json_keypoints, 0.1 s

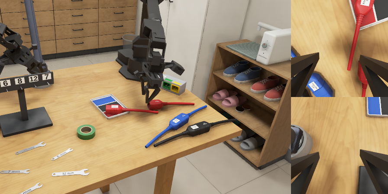R 151 -37 129, -10 53 -84, 98 19 0, 60. L 421 278 100, -1 -10 -99, -95 32 -2, 60. Camera 1174 -227 619, -72 48 -50, 51 86 8
{"right": {"points": [163.7, -100.1, 230.5, 112.2, -44.3, 129.4, 190.7, -29.1, 129.4]}, "left": {"points": [422.8, 290.1, 219.3, 383.3, 291.0, 99.2, 458.9, 265.2, 100.7]}}

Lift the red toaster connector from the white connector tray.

{"right": {"points": [163.5, -100.2, 230.5, 112.2, -44.3, 129.3, 190.7, -29.1, 129.5]}, "left": {"points": [384.7, 245.4, 219.8, 348.8, 256.7, 99.1, 421.9, 225.1, 100.7]}}
